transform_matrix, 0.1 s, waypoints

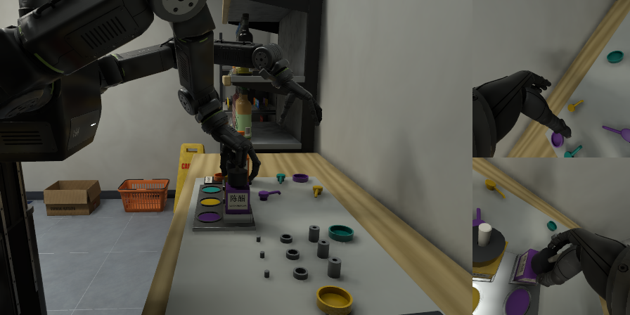R 470 -30 994, 0 -1 -100, 90 -44 0, 55, tips 13 5 104, 20 72 105, 5 73 105, -9 35 51, -18 34 47. L 661 132 1092, 1 0 -100, -92 40 -1, 81, tips 13 10 103, 18 -89 104, 3 -90 105, -11 -90 102, -24 -88 86. Base. Camera 379 -780 1217, 11 96 -24, 99 -11 0
right matrix: 0.439 0.898 -0.004 0.470 0.898 -0.439 -0.006 -0.030 -0.007 -0.001 -1.000 0.994; gripper: 0.055; thumb: 0.013 0.005 0.104; index: 0.020 0.072 0.105; middle: 0.005 0.073 0.105; ring: -0.009 0.035 0.051; little: -0.018 0.034 0.047
left matrix: -0.396 -0.918 0.006 0.661 -0.918 0.396 -0.001 0.132 -0.002 -0.006 -1.000 1.092; gripper: 0.081; thumb: 0.013 0.010 0.103; index: 0.018 -0.089 0.104; middle: 0.003 -0.090 0.105; ring: -0.011 -0.090 0.102; little: -0.024 -0.088 0.086
base: 0.000 0.000 0.000

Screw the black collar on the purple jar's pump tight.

right matrix: -0.181 0.983 -0.005 0.470 0.983 0.181 -0.001 -0.030 0.000 -0.005 -1.000 0.994; thumb: 0.013 0.006 0.104; ring: -0.009 0.033 0.054; little: -0.018 0.034 0.048
left matrix: -0.396 -0.918 0.006 0.662 -0.918 0.396 0.002 0.131 -0.004 -0.005 -1.000 1.092
